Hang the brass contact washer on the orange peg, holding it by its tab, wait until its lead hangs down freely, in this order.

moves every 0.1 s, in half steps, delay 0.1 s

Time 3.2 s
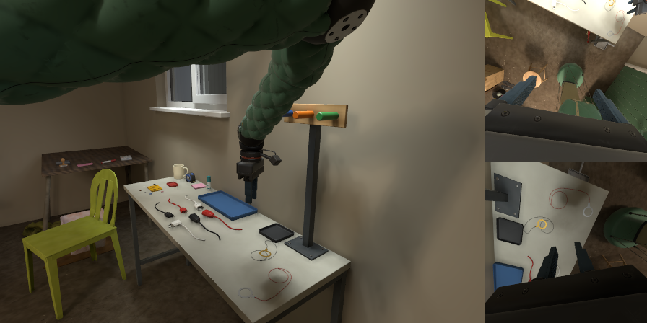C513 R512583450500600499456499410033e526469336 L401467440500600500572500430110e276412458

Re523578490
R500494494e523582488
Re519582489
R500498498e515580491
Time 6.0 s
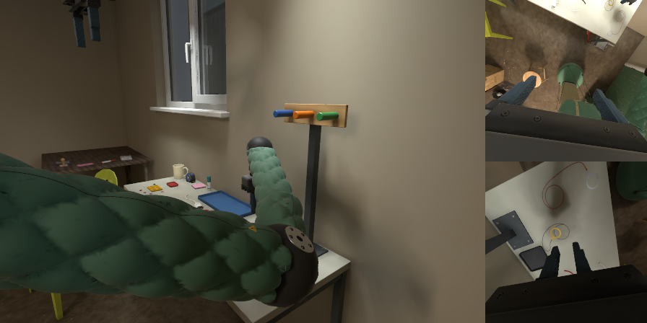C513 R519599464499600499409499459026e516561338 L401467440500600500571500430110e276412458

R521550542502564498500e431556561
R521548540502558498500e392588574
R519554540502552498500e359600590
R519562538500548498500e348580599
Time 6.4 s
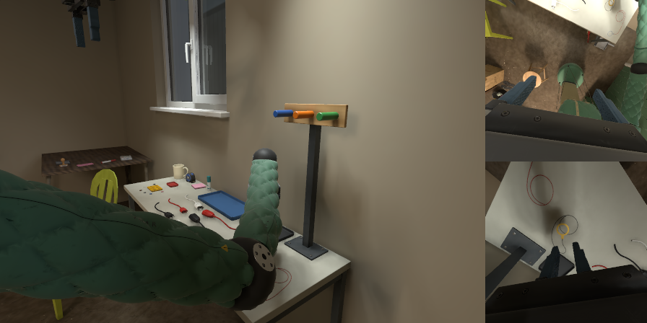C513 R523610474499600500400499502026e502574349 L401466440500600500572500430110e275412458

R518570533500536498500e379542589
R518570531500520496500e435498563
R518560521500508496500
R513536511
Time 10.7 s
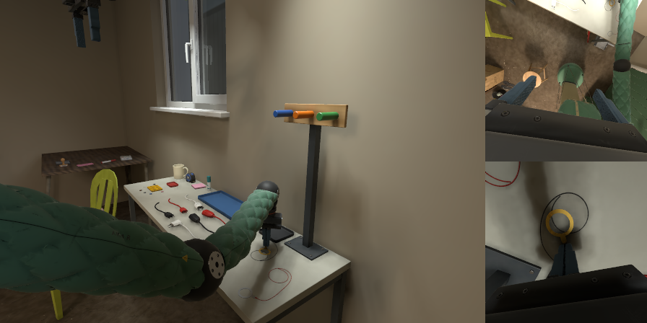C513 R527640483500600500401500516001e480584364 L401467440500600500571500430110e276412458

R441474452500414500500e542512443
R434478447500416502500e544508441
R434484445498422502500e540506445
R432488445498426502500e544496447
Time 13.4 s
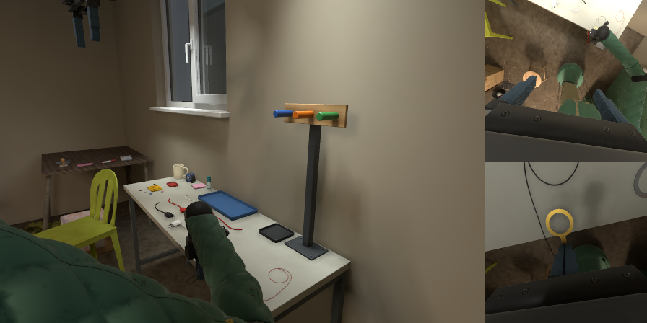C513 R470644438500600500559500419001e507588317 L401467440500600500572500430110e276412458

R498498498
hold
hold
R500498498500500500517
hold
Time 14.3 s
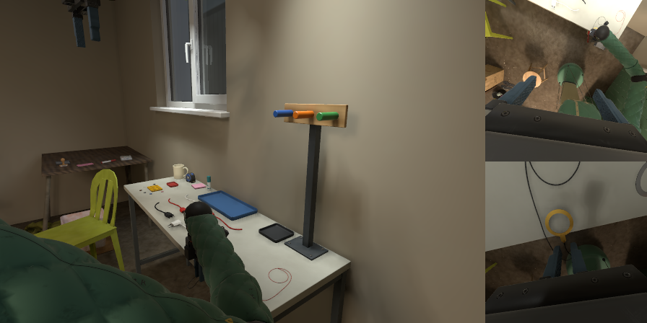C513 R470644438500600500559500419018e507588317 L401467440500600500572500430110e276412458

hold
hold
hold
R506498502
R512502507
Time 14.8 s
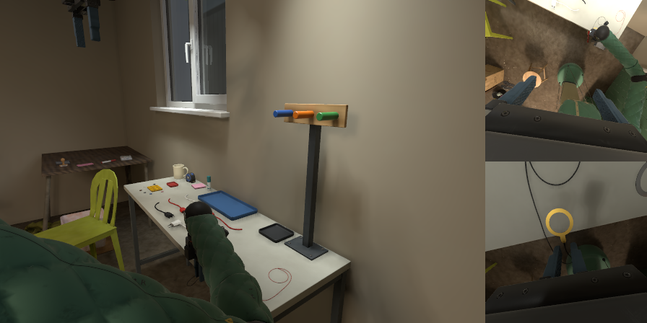C513 R470644438500600500559500419018e507588317 L401467440500600500572500430110e276412458

R513502509
R512502507
R508500503
hold
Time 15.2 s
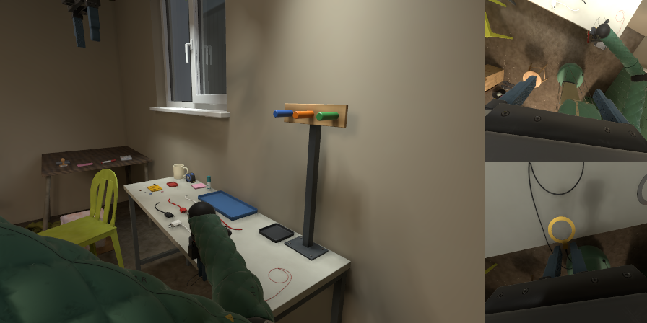C513 R473645440500600500559500419018e507588318 L401467440500600500572500430110e276412458

hold
R500498498500500498482
R500498498
hold
hold
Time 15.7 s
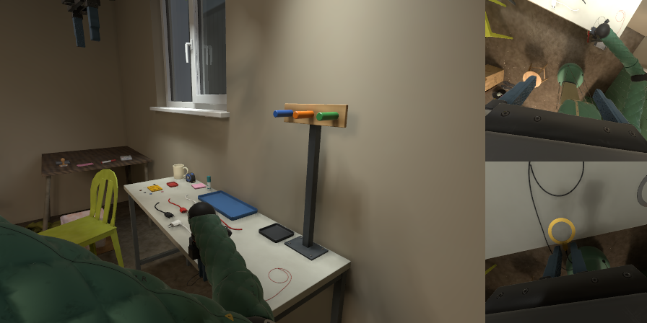C513 R473645440501600500559499419017e507588318 L401466440500600500572500430110e276412458

hold
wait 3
R500486498
R500472498
R502450498
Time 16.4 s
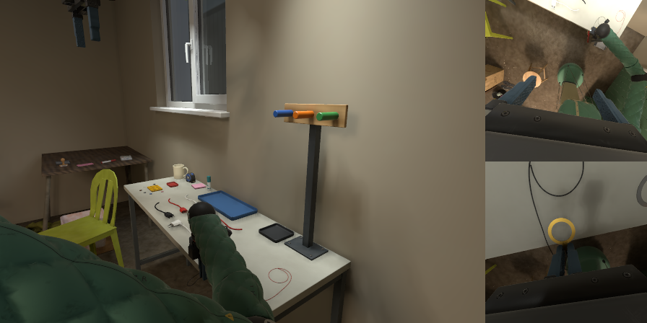C513 R473645440501600500559499419008e507588318 L401467440500600500572500430110e276412458

R504430498502500498500
R510406501509500491500
R518388503515500481500
R528372506522502472500
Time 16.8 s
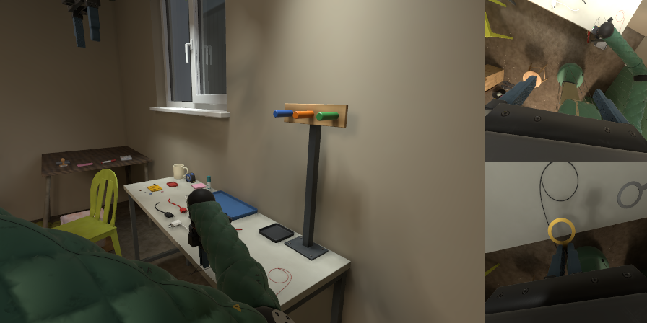C513 R474632440503600502559500419008e510583319 L401467440500600500572500430110e276412458

R537368509527504464500
R543368511531504460500
R549370514531504460500
R555372512531504460500
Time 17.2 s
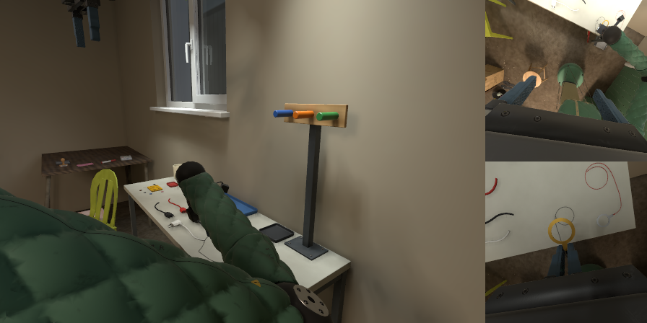C513 R481605442526594520558501418008e518572318 L401466440500600500572500430110e276412458

R561372514533504458500
R563378515533504460500
R567378517533502462500
R559398514526502468500
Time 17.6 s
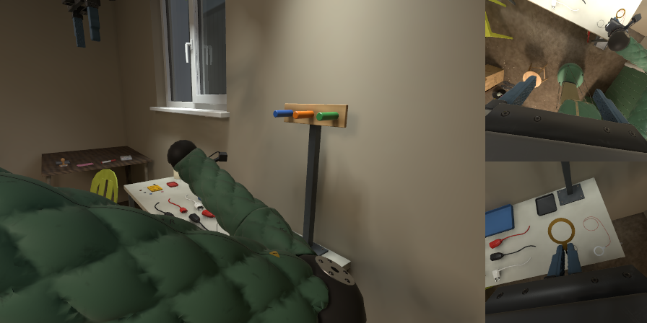C513 R493580446552577538556504417008e525561316 L401467440500600500572500430110e276412458

R549422512522502474500
R539436511518502479500e516462495
R537440511517500481500e531420494
R535446509515500481500e538386497
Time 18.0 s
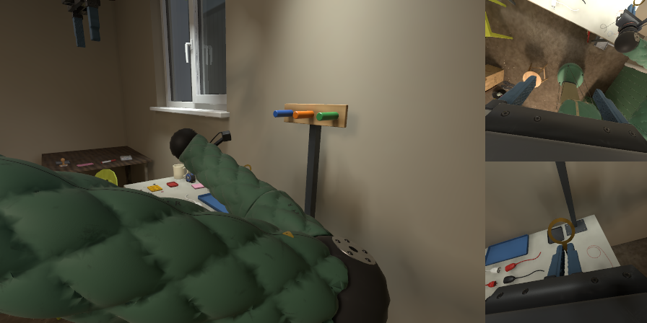C513 R503563449565558549556506417008e529553314 L401467440500600500572500430110e276413458

R534452506513500485500e536370501
R531454508513500487500e528368506
R533454508513502487500e521360510
R532456506513502487500e511356517
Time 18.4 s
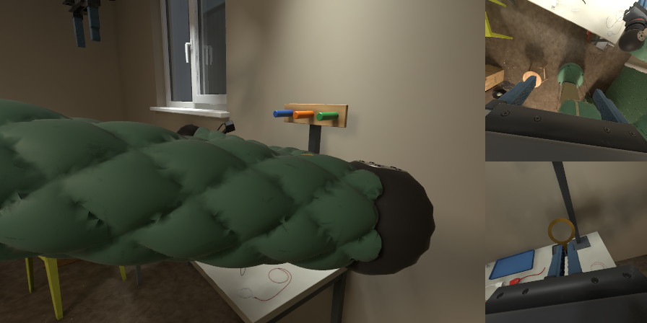C513 R511553452572544554557508418008e536527314 L401467440500600500572500430110e276413458

R531456508511500487500e503354520 Le516500505
R531458510511500487500e492352525
R531460510511500487500e482348531
R531462508511500487500e469350540
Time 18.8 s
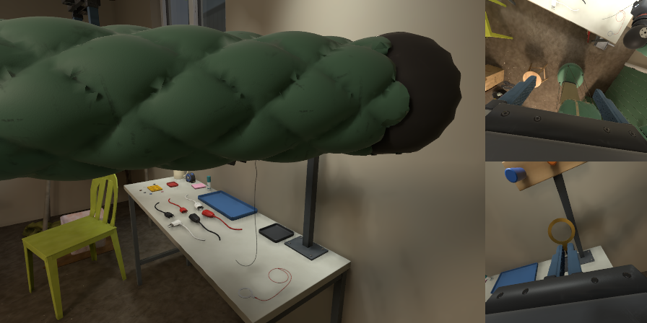C513 R517545454576532557557510418008e537496317 L401466440500600500572500430110e276412458

R531460508511502487500e456350547
R535456511513502487500e442348558
R537456515513502487500e423350571
R545450519513500483500e401346587
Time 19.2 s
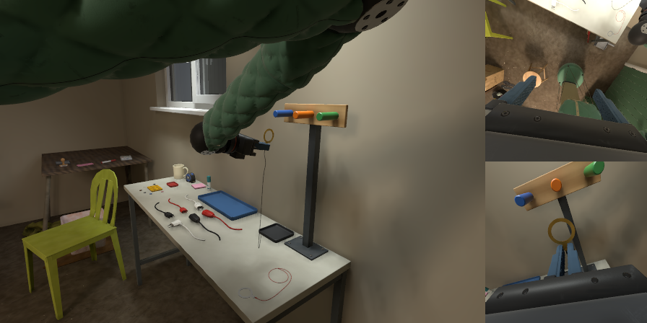C513 R524538457579519559558511419008e529465325 L401467440500600500572500430110e276413458

R547450519513502483500e387362598
R549450522513502485500e406406581
R552452528509504491500e448462550
R548462526504504496500e486500523
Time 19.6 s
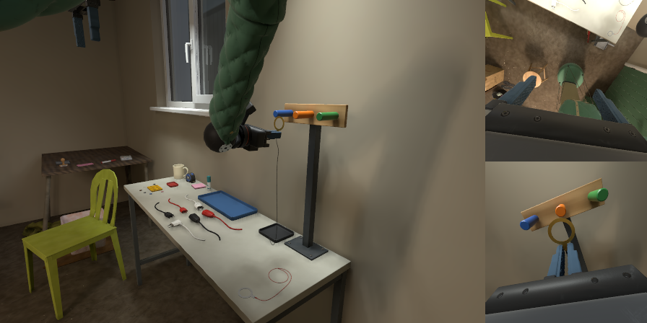C513 R533529461580505560559512420008e509436340 L401466440500600500572500430110e276412458

R535474517e501512514
R520486507e501514512
Re501514514
hold
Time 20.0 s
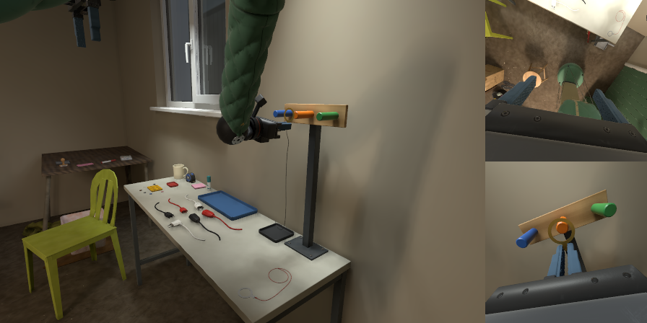C513 R541523466581501558558513419008e507434341 L401467440500600500572500430110e276412458

hold
hold
hold
R502498496
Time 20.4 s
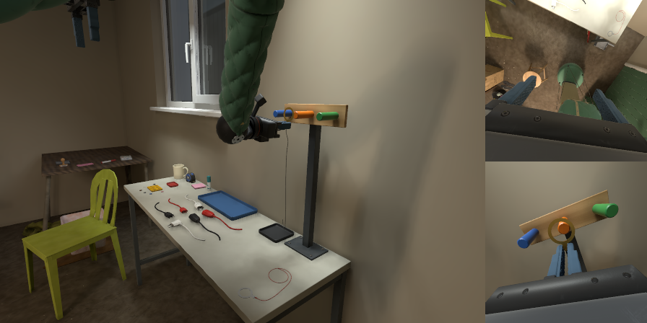C513 R541522466581501559558513420008e507434341 L401467440500600500572500430110e275412458

hold
hold
hold
hold
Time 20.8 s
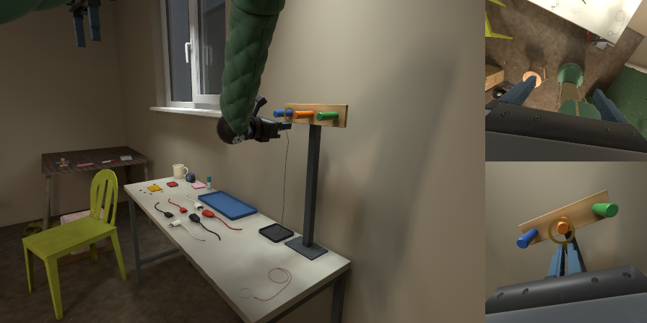C513 R542522466581501559558513420008e507434341 L401467440500600500571500430110e276412458

hold
R500498496
hold
hold
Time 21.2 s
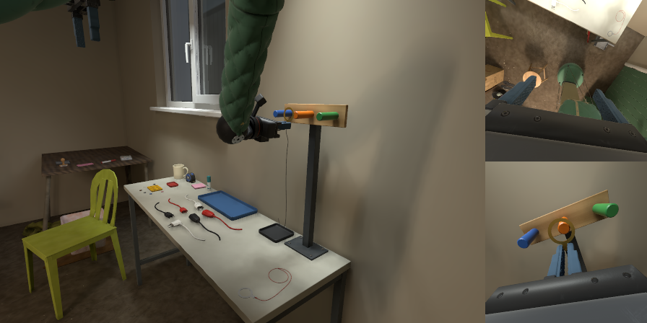C513 R541522466581501559558513420008e507434341 L401467440500600500572500430110e276412458

hold
hold
hold
hold
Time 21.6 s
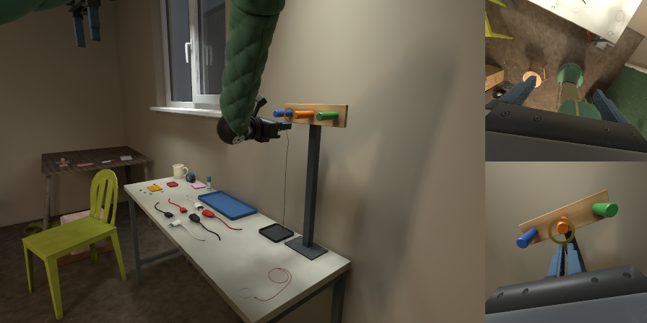C513 R542523466581501559558513420008e507434341 L401467440500600500572500430110e276412458

hold
hold
R500496496
hold
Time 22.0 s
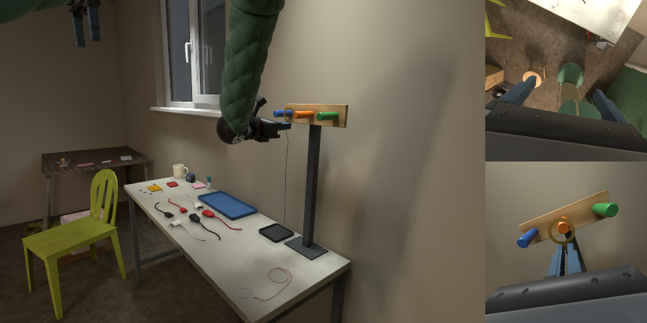C513 R541522466581501559558513420008e507434341 L401467440500600500572500430110e276412458

hold
hold
hold
hold
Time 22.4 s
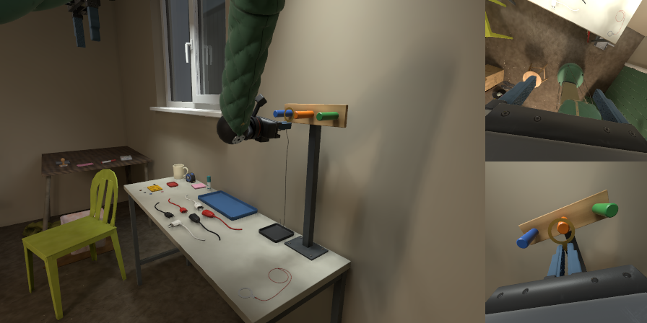C513 R541522466581501559558513420008e507434341 L401467440500600500572500430110e276412458

hold
hold
hold
hold
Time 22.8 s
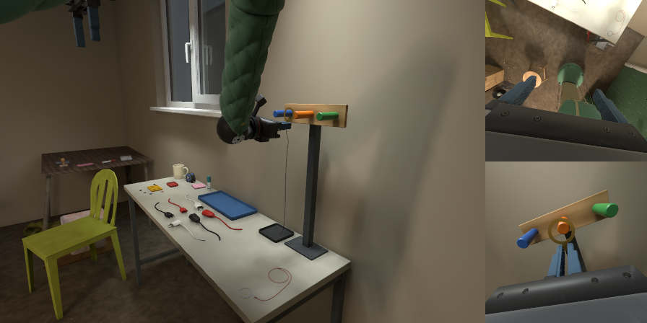C513 R541522466581501559558513420008e507434341 L401467440500600500572500430110e276412458

hold
hold
hold
hold
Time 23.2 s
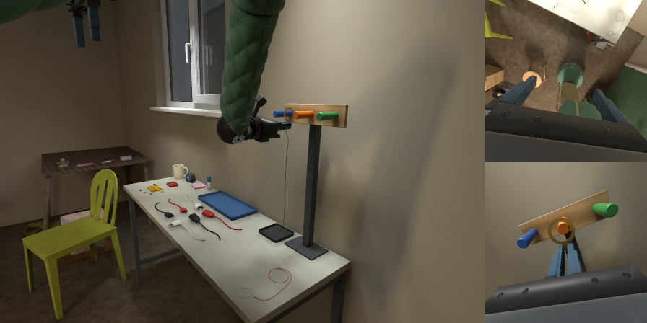C513 R541522466581501559558513420008e507434341 L401467440500600500572500430110e276412458

hold
hold
hold
hold
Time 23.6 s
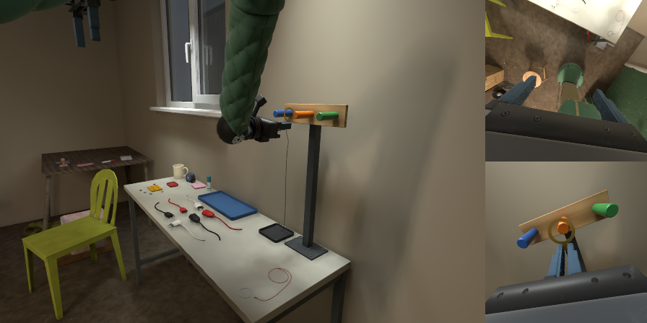C513 R541522466581501559558513420008e507434341 L401467440500600500572500430110e276412458

hold
hold
hold
hold
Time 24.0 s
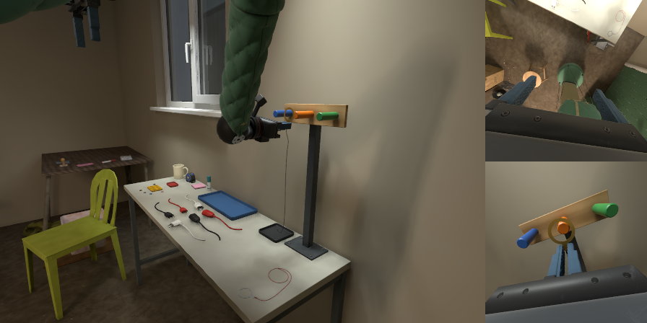C513 R541522466581501559558513420008e507434341 L401467440500600500572500430110e276412458

hold
hold
hold
hold
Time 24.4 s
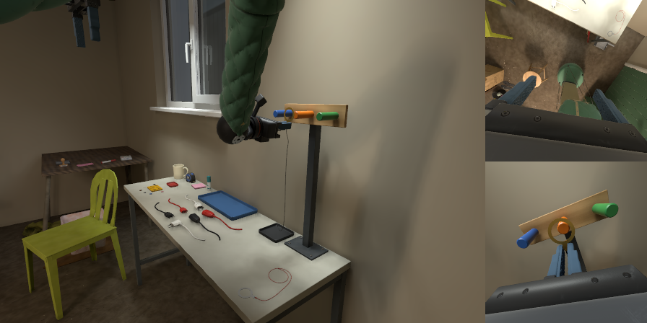C513 R541522466581501559558513420008e507434341 L401467440500600500572500430110e276412458

hold
R504498498
R510498503
R518498507
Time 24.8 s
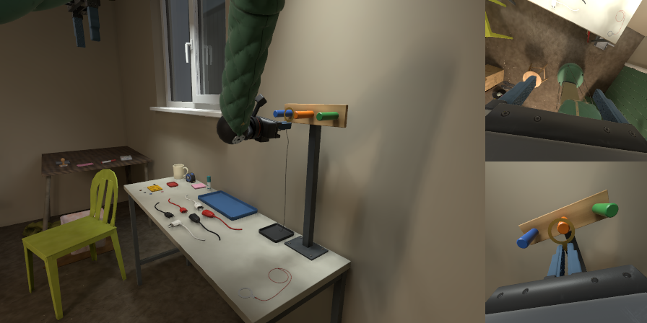C513 R542522466581501559558513420008e507435341 L401467440500600500572500430110e276412458

R523498514e503522518
R527500516e502524522
R529498518e502524522
R531496518e505526520
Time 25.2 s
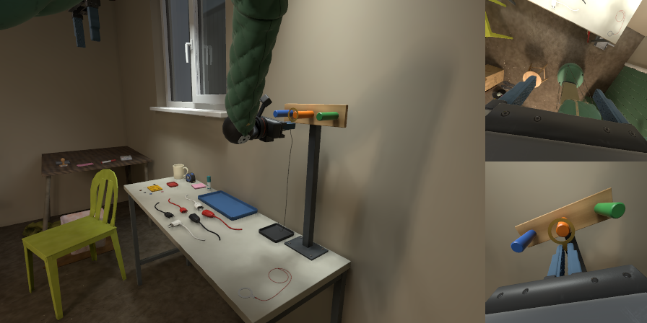C513 R546523470581501559558513420008e507436343 L401467440500600500572500430110e276412458

R527498516e505526520
R517498509
hold
hold
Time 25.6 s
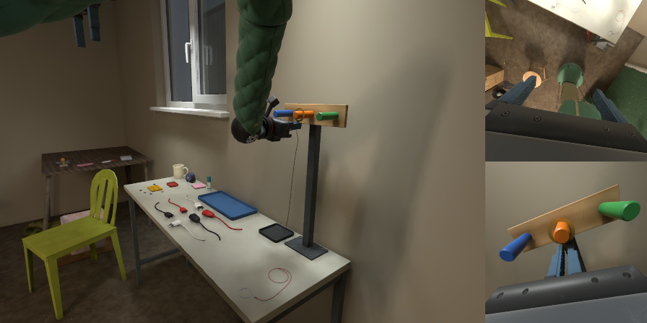C513 R551523474581501559558513419008e508439344 L401466440500600500572500430110e276412458

hold
hold
hold
hold
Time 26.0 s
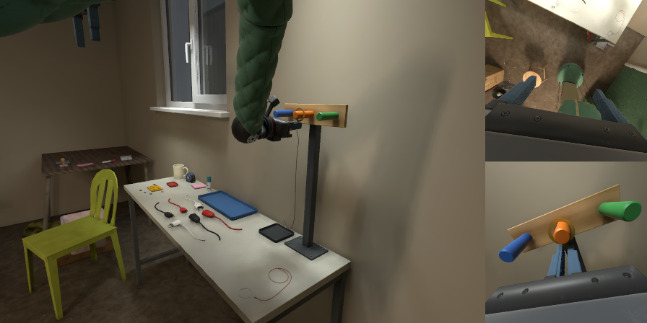C513 R551523474581501559558513420008e508439344 L401466440500600500572500430110e276412458

hold
hold
hold
hold
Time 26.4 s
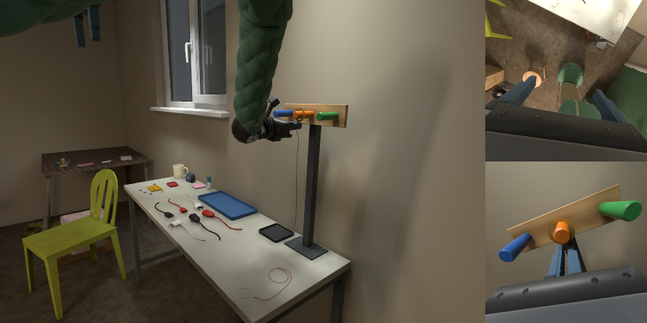C513 R551523474581501559558513420008e508439344 L401467440500600500572500430110e276412458

hold
hold
hold
hold
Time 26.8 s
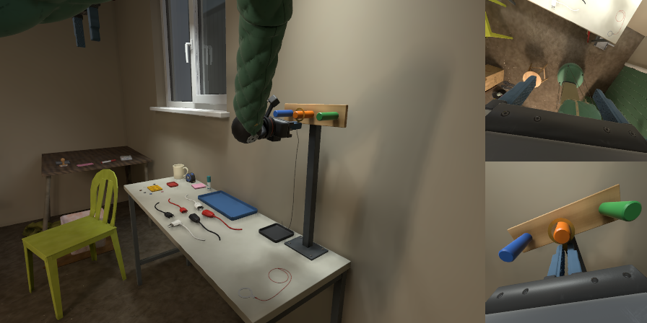C513 R551523474581501559558513420008e508439344 L401467440500600500572500430110e276412458

hold
hold
hold
hold
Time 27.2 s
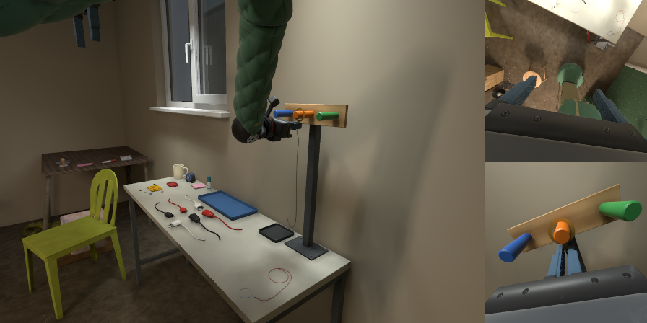C513 R551523474581501559558513420008e508439344 L401467440500600500572500430110e276412458

hold
hold
hold
hold
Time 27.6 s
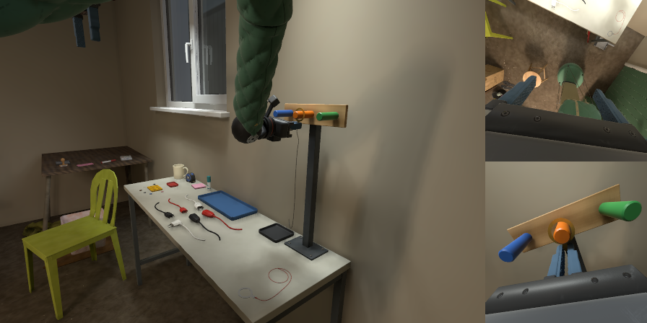C513 R551523474581501559558513420008e508439344 L401467440500600500572500430110e276412458

hold
hold
hold
hold
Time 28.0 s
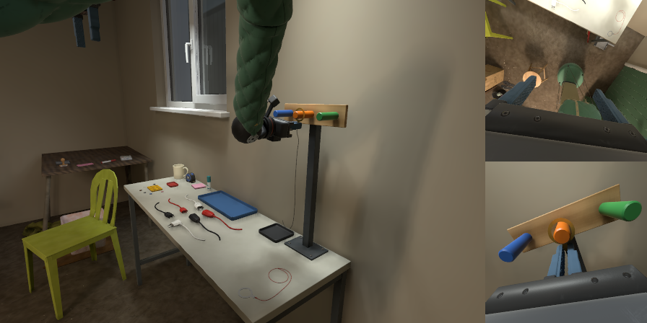C513 R551523474581501559558513420008e508439344 L401467440500600500572500430110e276412458

hold
hold
hold
hold
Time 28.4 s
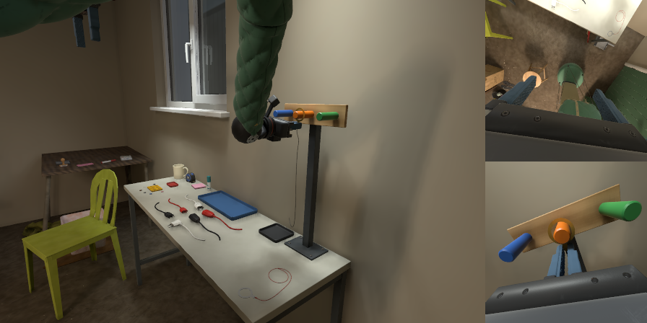C513 R551523474581501559558513420008e508439344 L401467440500600500572500430110e276412458

hold
hold
hold
hold
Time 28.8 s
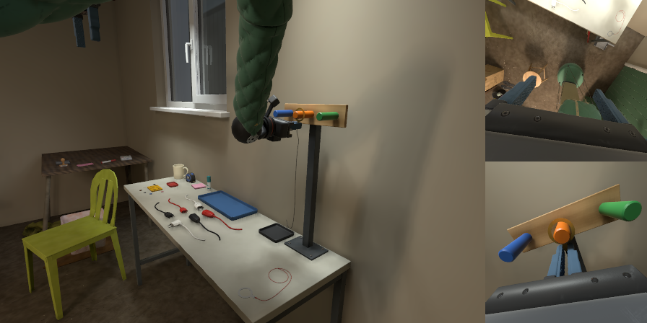C513 R551523474581501559558513420008e508439344 L401467440500600500572500430110e276412458

hold
R502496498500500502500e508520507
R504496500498500504500e516526499
R508498499496500506500e520530495
R508498499498500506500e520528495
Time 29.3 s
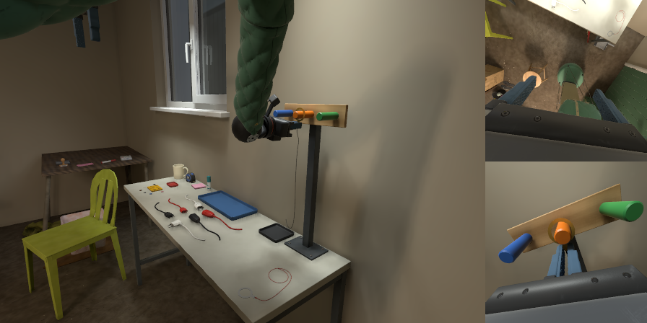C513 R552523474581503558558513419008e509440343 L401467440500600500572500430110e276412458

R506496500498500504500e520532499
Re518530499
R500496498
hold
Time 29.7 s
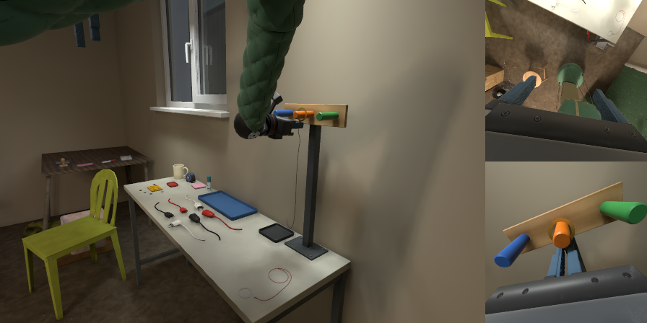C513 R553523475581506558557513419008e513443340 L401467440500600500572500430110e276412458

hold
hold
hold
hold
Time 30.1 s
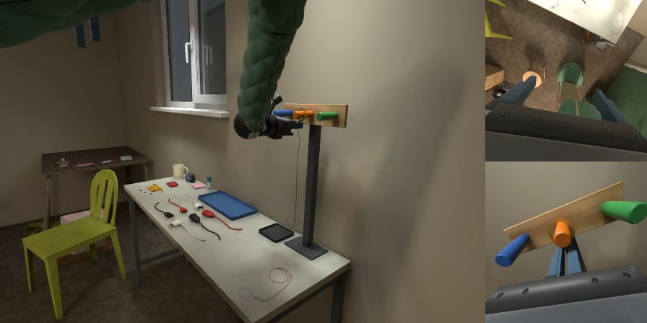C513 R553523475581506558557513419008e513444340 L401467440500600500572500430110e276412458

R502496494
hold
hold
hold
hold
